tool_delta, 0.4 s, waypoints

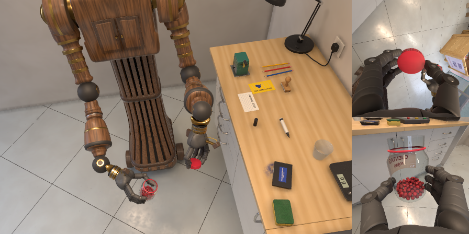R -214 1177 516, 84 33 -43, -41 -13 -90, 63, tips 0 -42 145, 23 39 147, 0 39 147, -23 38 147. L -2 1057 589, -16 89 -42, -60 -43 -68, 53, tips 0 38 144, 23 -26 146, 0 -34 146, -23 -25 146. Camera 1165, -6 79 62, 100 7 0

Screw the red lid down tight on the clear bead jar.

R500500500500500500485t500536490i500479496m500479496r500478496 L440612537522466466486t500467489i500521493m500520495r500518494
